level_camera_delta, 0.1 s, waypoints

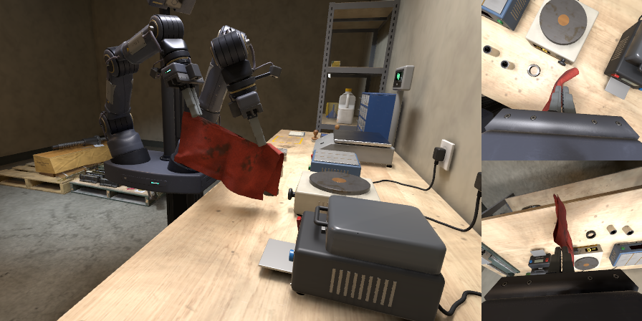R -115 74 726, 36 91 -19, 41 3 91, 2. L 54 133 671, 37 93 3, 7 0 -100, 2. Camera 321, 1 27 96, 100 -3 0

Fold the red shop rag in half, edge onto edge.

R500530490500500500503 L510520495500500500503
